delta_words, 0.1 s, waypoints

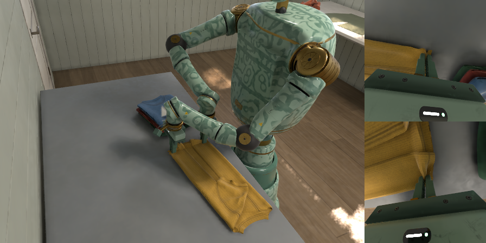R 134 824 961, 0 100 0, -47 0 88, 5. L 1 824 893, -1 100 0, -47 0 88, 4. Base. Camera 1641, 3 60 80, 100 -5 0

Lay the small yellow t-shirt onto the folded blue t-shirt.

R left 1 up 17 away 2 tipaway 0 close 5 L left 1 up 14 away 1 tipaway 0 close 4 B500501500
